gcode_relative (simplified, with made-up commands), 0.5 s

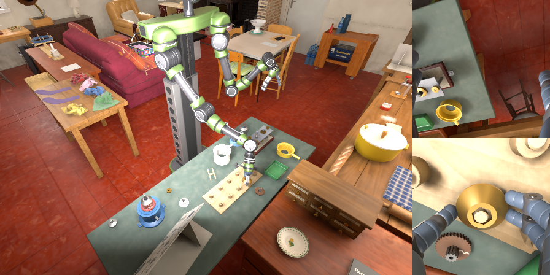R 691 -170 795, 0 0 -100, -58 81 0, 51, tips 0 -35 145, 12 33 146, -12 34 146. L 385 481 1067, 0 0 -100, 34 94 0, 126, tips 0 75 145, 12 -74 147, -12 -74 147. Base. Camera 1136 -902 1875, -56 51 -66, 69 72 -3

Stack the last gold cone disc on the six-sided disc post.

T1 G91 G1 X-13.4 Y-33.3 Z70.6 A-0.1 B0.0 C-2.8 S36.2
